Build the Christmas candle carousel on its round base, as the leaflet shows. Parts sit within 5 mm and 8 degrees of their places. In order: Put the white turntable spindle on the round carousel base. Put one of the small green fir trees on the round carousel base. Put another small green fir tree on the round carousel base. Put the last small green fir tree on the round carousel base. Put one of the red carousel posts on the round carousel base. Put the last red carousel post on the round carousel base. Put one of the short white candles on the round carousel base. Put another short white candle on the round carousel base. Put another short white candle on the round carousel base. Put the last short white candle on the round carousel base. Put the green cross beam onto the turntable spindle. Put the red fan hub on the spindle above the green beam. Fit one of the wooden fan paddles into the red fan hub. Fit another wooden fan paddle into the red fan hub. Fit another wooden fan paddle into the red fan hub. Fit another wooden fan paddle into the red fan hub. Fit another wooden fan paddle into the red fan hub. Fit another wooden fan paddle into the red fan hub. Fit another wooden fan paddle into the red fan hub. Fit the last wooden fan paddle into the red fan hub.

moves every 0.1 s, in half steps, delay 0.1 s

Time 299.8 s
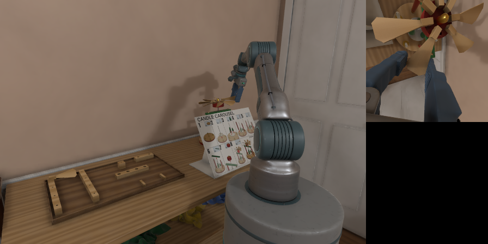C514 R582548601484594530480467592044e582485487

R500510498
R500504498
R500500496
hold
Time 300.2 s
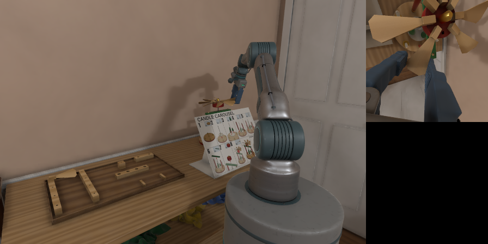C514 R582550601484594530480467592044e582485487

hold
hold
hold
R501500484502516502500
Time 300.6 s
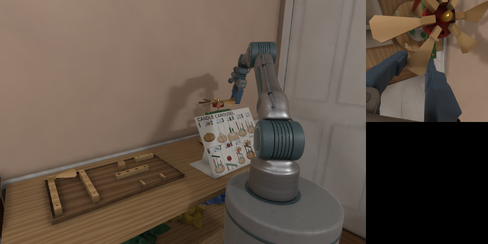C514 R582550601484594530480467592044e582485487

R503502470504532506500
R502500458504546504500
R501498456502550502500
R495498456502552500500
